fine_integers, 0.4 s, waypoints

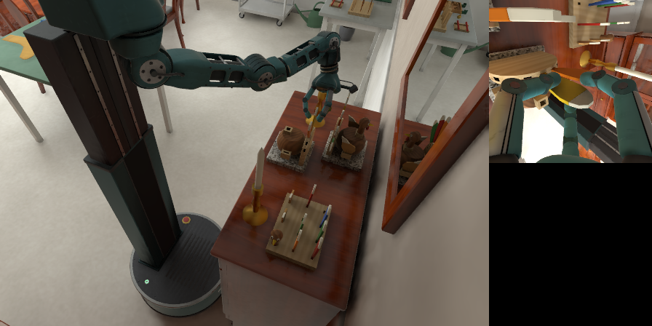R 471 341 216, 1 -71 -70, -50 -62 61, 32, tips 0 -24 152, 21 12 152, -21 12 152. Base. Camera 546 -511 899, -24 61 -76, 92 40 3
47141,34122,21619,22907,-6000,2692,3153,0,-2391,15211,2073,1197,15243,-2109,1218,15201,0,0,0

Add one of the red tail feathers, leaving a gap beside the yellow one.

47710,35110,26475,23481,-5970,1678,4325,0,-2991,15211,2573,1497,15243,-2611,1519,15201,-8,0,-5
